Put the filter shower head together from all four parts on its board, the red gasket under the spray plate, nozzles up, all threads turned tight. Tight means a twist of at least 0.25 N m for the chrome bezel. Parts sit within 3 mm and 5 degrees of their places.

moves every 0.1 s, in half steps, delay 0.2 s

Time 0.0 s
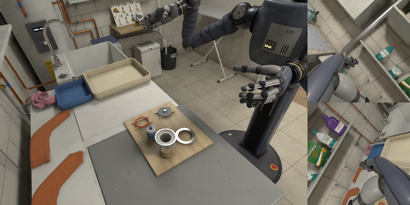C540 R496555461446515417420523556096t515488623i521606624m504606625r487607622l472604602e550612527 L552566348402501520520504598096t515512623i521394624m504394625r487393622l472396602e654624337

hold
B505500500
B518500500
B531500500
B536500499
B530500499
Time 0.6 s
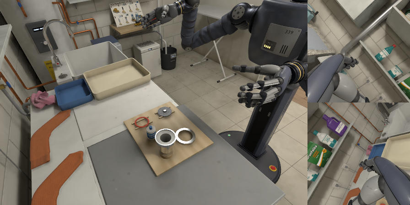C540 R493554460446514417420522556096t515488623i521606624m504606625r487607622l472604602e547612526 L550565347402501520520505598096t515512623i521394624m504394625r487393622l472396602e652624335

B515500500
hold
hold
hold
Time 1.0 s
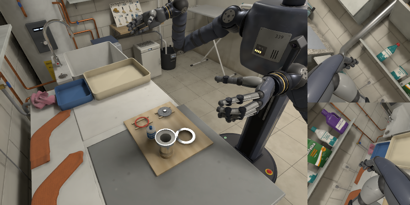C540 R481556452447516417420523556096t515488623i521606624m504606625r487607622l472604602e537612519 L537567339402502521521504598096t515512623i521394624m504394625r487393622l472396602e641624329

hold
hold
hold
hold
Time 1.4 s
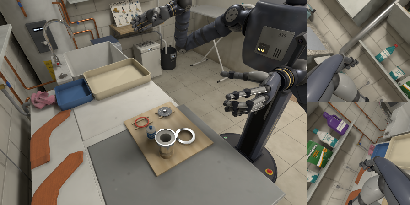C540 R483555453446515417420523556096t515488623i521606624m504606625r487607622l472604602e537612519 L539566340402502520520504598096t515512623i521394624m504394625r487393622l472396602e642624329

hold
hold
hold
Ri499500500m500495500r500499500
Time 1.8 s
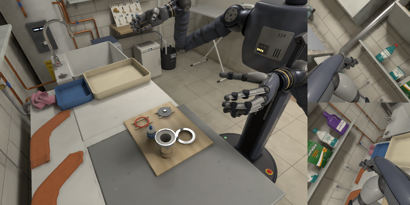C540 R484554454446515417420523556096t515488623i521606624m504606625r487607622l472604602e537612519 L540565341402501520520504598096t515512623i521394624m504394625r487393622l472396602e642624329

Ri497500500m500471496r500482501l500495503
Ri495500500m501447477r501452490l503467506
Ri495500500m502448460r502438461l507440489
Rm502469456r502457449l507443460
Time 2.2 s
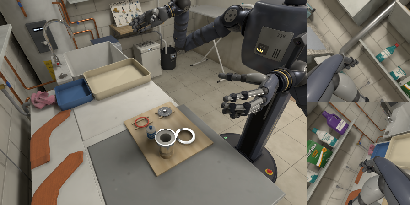C540 R483555453446515417420523556087t515488623i518605624m504575619r488584622l473594607e537612519 L539566340402501520520504598096t515512623i521394624m504394625r487393622l472396602e642624329

Rr501483462l502471455
Rm501498488r501498481l500496471
Rl500501489
Rr500500495l501500496
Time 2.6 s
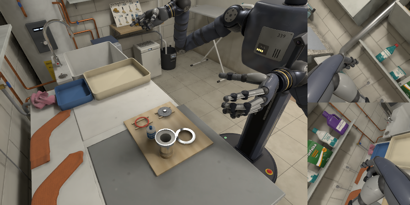C540 R483555453446515417420523556072t515488623i515605624m506544577r490540572l478538566e537612519 L539566340402501520520504598096t515512623i521394624m504394625r487393622l472396602e642624329

Rm500500499r500500498
hold
Rt500502501i500494502
R499508494507496505500t500511502i500484502 L508500486
R499520487516490512500t500512501i500484501 L519500469
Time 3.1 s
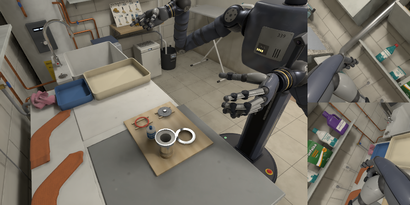C540 R483555453446515417420523556072t515488623i515605624m507544574r490540566l479539560e537612519 L539566340402501520520504598096t515512623i521394624m504394625r487393622l472396602e642624329

R500536475526482518500t500513501i500489500 L534500447
R499548466537476525500t500508500i500491499 L543500430e583476468
R499554462542472529500i500488500 L540498436e577472471
R501556461542470529500t500503498i500488500 L529498457
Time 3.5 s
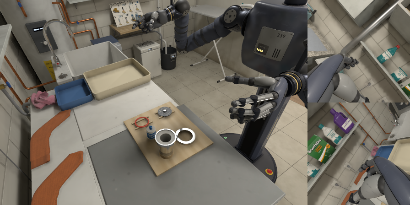C540 R483560450452520415414510551051t515500626i515588625m507544574r490540566l479539560e541614522 L543566334402502520520504598096t515512623i521394624m504394625r487393622l472396602e649622326

R499558462542472529500t500509499i500488500 L513500479
R496558461543472531500t500511500i500490500e519482538 L502500492
R495558459543470531500t500512500i500495500 L499500498
R498556460542470529500t500511500i500496500
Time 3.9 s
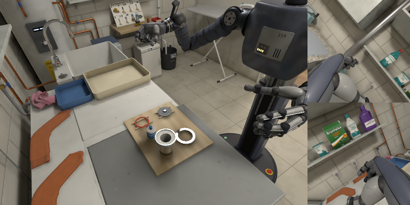C540 R484574440464540416408472525034t515509624i515572625m507544574r490540566l479539560e549614532 L550565324402501521521504598096t515512623i521394624m504394625r487393622l472396602e662618322

R502556458542472529500t500510500i500498500
R501556456544472530500t500501500i500496500l500500499
R499556457544472530500t501511498i502486497m500500498r500501498l500500498
R499558457542470529500t500504500i499500500m499500500r500501500l500500499
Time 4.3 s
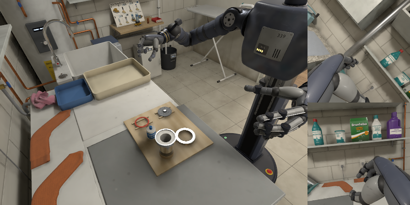C540 R484588431471559425416447491018t515522624i515568625m507544574r490540566l479539560e548606537 L550565324402501520520504598096t515512623i521394624m504394625r487393622l472396602e662618322

R501558456542470529500t501511498i501493498m500500499r500500499
R502556458544472530500t499499501i499508501m500500501r500500501l500500501
R503556457544472530500
R502556455542470529500
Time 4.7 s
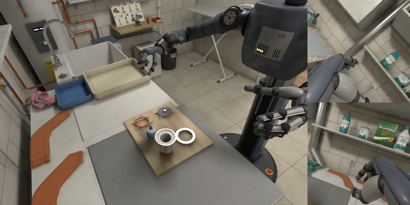C540 R484600423470573438433438460009t516528624i516562625m506544573r490541566l478539559e543601536 L550565324402502520520504598096t515512623i521394624m504394625r487393622l472396602e662618322

R502558453542470529500
R502558453544472530500
R502554451544472530500
R503552448543470531500
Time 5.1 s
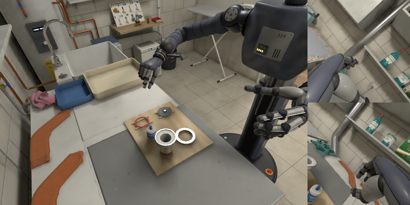C540 R484615413462583459463446424014t515527625i515567625m506544574r490541566l478539560e534599526 L550565324402501520520504598096t515512623i521394624m504394625r487393622l472396602e661618322

R506550444543470531500
R505546440543472529500
R504538438543472529500
R504534438541472528500
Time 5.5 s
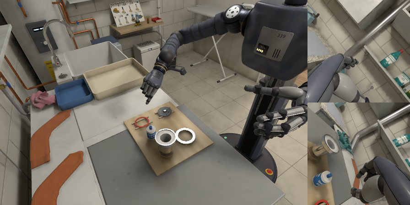C540 R485627402449583476493469405014t515527625i515567625m506544574r490541566l478539560e527600511 L550565324402501520520504598096t515512623i521394624m504394625r487393622l472396602e661618322

R504524450531478524500
R503514464520486516500
R502506483511492508500
hold
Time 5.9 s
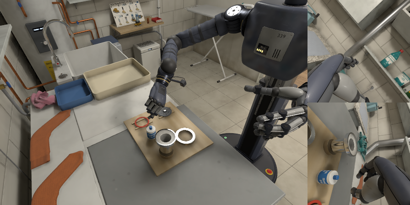C540 R485633390437576488515496401014t515527625i515567625m506544574r490541566l478539560e522599497 L550566323402501520520504598096t515512623i521394624m504394625r487393622l472396602e661618322

hold
R500502500500500500500
R500502500
R500514500
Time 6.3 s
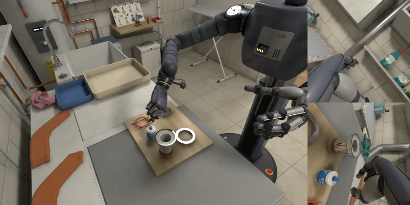C540 R485633389435575489517500401014t515527625i515567625m506544574r490541566l478539560e522599496 L550565324402501520520504598096t515512623i521394624m504394625r487393622l472396602e662618322

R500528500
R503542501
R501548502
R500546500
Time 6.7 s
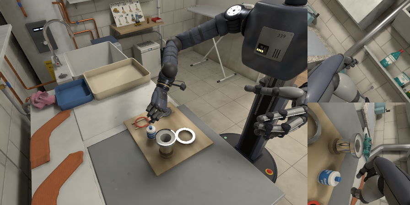C540 R485637389435575489517500401014t515527625i515567625m506544574r490541566l478539560e522600496 L550565324402501520520504598096t515512623i521394624m504394625r487393622l472396602e662618322

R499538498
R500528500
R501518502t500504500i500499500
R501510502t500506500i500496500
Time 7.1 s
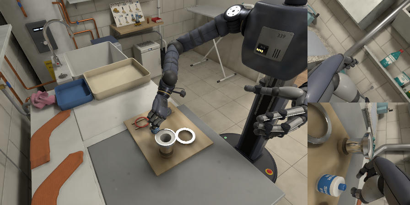C540 R485647389435575489517500401014t515527625i515567625m506544574r490541566l478539560e524605496 L550566324402502520520504598096t515512623i521394624m504394625r487393622l472396602e662618322

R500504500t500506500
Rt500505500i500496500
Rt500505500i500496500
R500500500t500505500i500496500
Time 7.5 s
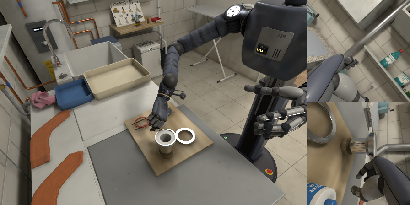C540 R485649389435575489517500401007t515532625i516564625m506544574r490541566l478539560e525606496 L550565324402501520520504598096t515512623i521394624m504394625r487393622l472396602e662618322

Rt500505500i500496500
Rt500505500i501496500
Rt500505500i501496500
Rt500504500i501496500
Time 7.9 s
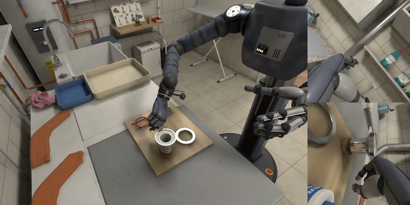C540 R485649389435575489517500401000t515538625i516559625m506544574r490541566l478539560e525606496 L550565324402501520520504598096t515512623i521394624m504394625r487393622l472396602e662618322

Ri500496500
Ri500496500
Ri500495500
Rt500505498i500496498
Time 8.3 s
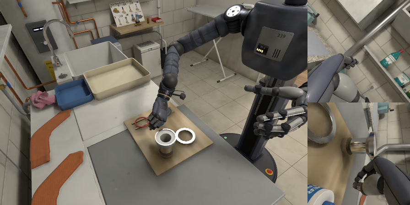C540 R485649389435575489517500401000t515542625i517556626m506544574r490541566l478539560e525606496 L550565324402501520520504598096t515512623i521394624m504394625r487393622l472396602e662618322

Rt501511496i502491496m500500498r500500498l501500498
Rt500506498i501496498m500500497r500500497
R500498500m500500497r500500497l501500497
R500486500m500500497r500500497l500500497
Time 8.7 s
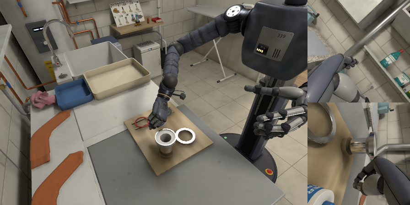C540 R485649389435575489517500401000t515543624i516554625m506544574r490541566l478539559e525606496 L550565324402501520520504598096t515512623i521394624m504394625r487393622l472396602e662618322

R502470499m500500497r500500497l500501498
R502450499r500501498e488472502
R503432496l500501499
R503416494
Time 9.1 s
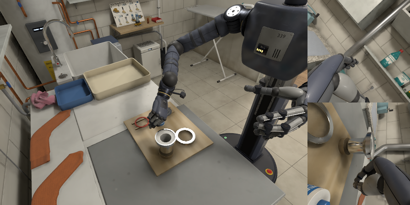C540 R486646389435575489517500401000t515543624i517554625m506544569r490540562l479539556e524605496 L550565324402501520520504598096t515512623i521394624m504394625r487393622l472396602e662618322

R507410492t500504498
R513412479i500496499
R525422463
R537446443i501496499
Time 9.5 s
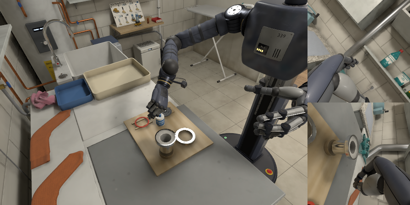C540 R486629387435575489517500401000t515543624i517554625m506544568r490541561l478540555e521597495 L550565324402501520520504598096t515512623i521394624m504394625r487393622l472396602e662618322

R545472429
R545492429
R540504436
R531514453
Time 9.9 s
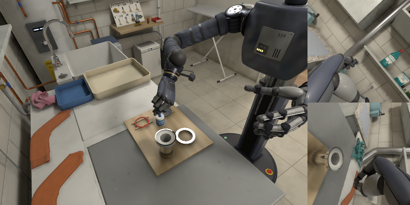C540 R495617374435576489517500402000t515542624i517554626m506544568r490541561l478540555e519594479 L550566324402501520520504598096t515512623i521394624m504394625r487393622l472396602e662618322

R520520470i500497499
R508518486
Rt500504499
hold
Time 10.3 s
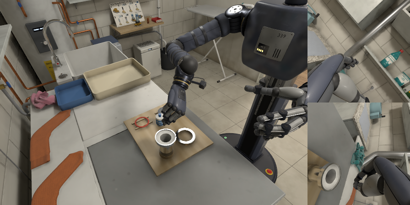C540 R501619365435575489517500401000t515542624i517554626m506544568r490541561l478540555e520596472 L550566324402501520520504598096t515512623i521394624m504394625r487393622l472396602e662618322

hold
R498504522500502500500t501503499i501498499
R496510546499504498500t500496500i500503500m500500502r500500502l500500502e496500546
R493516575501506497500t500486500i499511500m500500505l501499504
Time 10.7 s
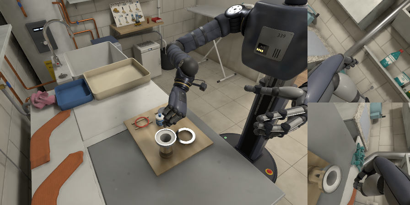C540 R501620365435575489517500401000t515542624i516554626m506544568r490541561l478540555e521597473 L550565324402501520520504598096t515512623i521394624m504394625r487393622l472396602e662618322

R492522596501510497500t500483500i498514500m500500506r500501503
R490528606500510496500m500499503r500500502l500499503
R489530604500510496500m500500501r500500502
R492534601500510496500t500498500l500500501
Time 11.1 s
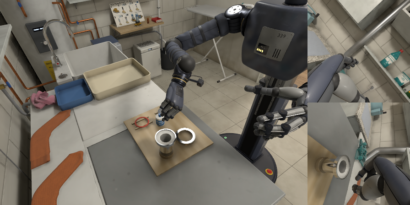C540 R500625383436577493511500401010t515529624i516565626m506544574r490542564l479539558e521598492 L550565324402501520521504598096t515512623i521394624m504394625r487393622l472396602e662618322

R493536593501510497500r500499501
R493530570501508497500
R496524546501506497500t500501500r500499501
R498514522
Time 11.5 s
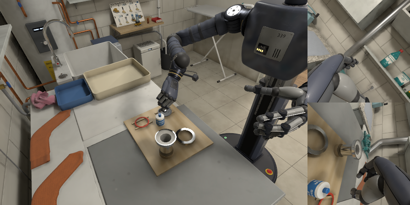C540 R498631402438578496505499400016t515525624i515569626m506544574r490541565l479539560e525598507 L550565324402501520521504598096t515512623i521394624m504394625r487393622l472396602e662618322

hold
hold
R500514500
R498532501
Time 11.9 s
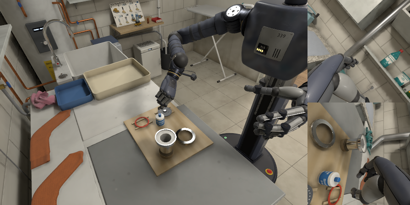C540 R497634409438579498502499400015t515526624i515569626m506544574r490540566l479539560e527598513 L550566324402501520520504598096t515512623i521394624m504394625r487393622l472396602e662618322

R500544500
R500546500
R499540498
R499532498
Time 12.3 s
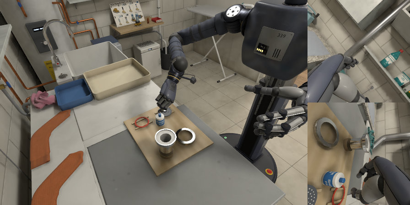C540 R497640409439579498502500400015t515526624i515569626m506544574r490540566l479539560e528601513 L550565324402501520520504598096t515512623i521394624m504394625r487393622l472396602e662618322

R500524500e501504497
R501516502t500503500i500497500
R501510502t500504500i500496500
Rt500504500
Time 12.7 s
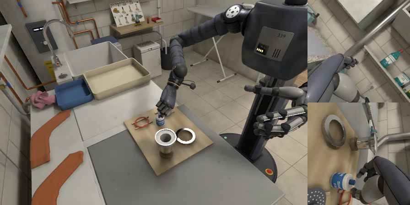C540 R497648408438579498502500400015t515526624i515569626m506544574r490540566l479539560e529603513 L550565324402501520520504598096t515512623i521394624m504394625r487393622l472396602e662618322

Rt500504500i500496500
R500500500t500503500i500496500
Rt500503500i501496500
Rt500503500i501496500
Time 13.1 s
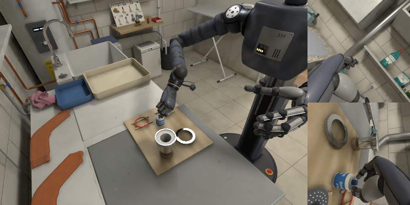C540 R497649409438579498502500400009t515530624i515565626m506544574r490540566l479539560e529604513 L550565324402501520520504598096t515512623i521394624m504394625r487393622l472396602e662618322

Rt500503500i501496500
Rt500504500i500496500
Rt500502499i500498499
Rt501507498i501493497m500500498r500500498l500500498
Rt501512496i502487495m500500497r500500497
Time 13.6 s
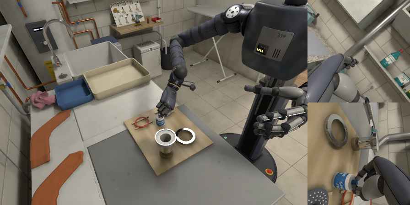C540 R497649409438579498502500400003t515534625i516560626m506544574r490540566l479539560e529604513 L550565324402501520520504598096t515512623i521394624m504394625r487393622l472396602e662618322

Rt501513495i502486495m500500497l501500497
R500498500t501513496m500500497r500500497
Rm500500497r500500497l501501497
Rm500500497
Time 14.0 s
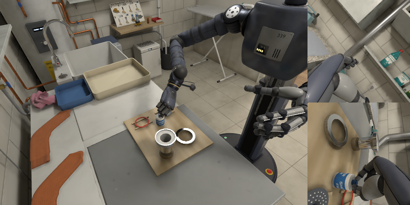C540 R497649409439579498502500400001t515535624i516558625m507544571r490540563l479539557e529604513 L550566324402501520520504598096t515512623i521394624m504394625r487393622l472396602e662618322

R500496500t501513496m500500497r500500497l500500498
R499484498m500500497l500500498
R500468496m500500497r500501497l500500498
R502448487
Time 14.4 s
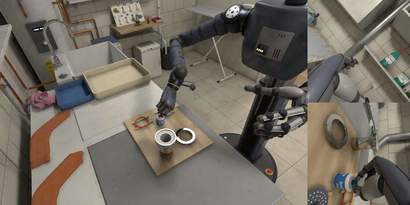C540 R497649409439579498502500400001t515535624i516558625m507544568r491540560l479540555e529604513 L550565324402501520520504598096t515512623i521394624m504394625r487393622l472396602e662618322

R505430476m500500497l500501498
R506420469m500501498r499501499
R504416466
R502418455
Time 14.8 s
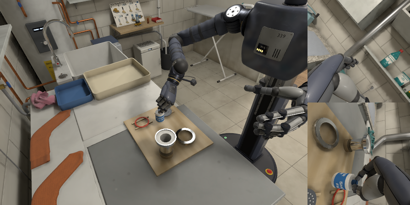C540 R497638406438579498502499400001t515535624i516558625m507544565r491541557l479540552e526600510 L550565324402501520520504598096t515512623i521394624m504394625r487393622l472396602e662618322

R506426444m500500499r500501499l500501499
R507444430
R507464418
R509482410e490492407
